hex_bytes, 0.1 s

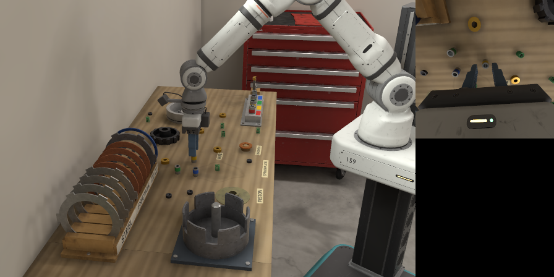R -40 621 1199, -1 100 0, 13 0 99, 31. Base. Camera 666, 0 44 90, 100 0 0

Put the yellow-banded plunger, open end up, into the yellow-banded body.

800800838800800800B8D800800800
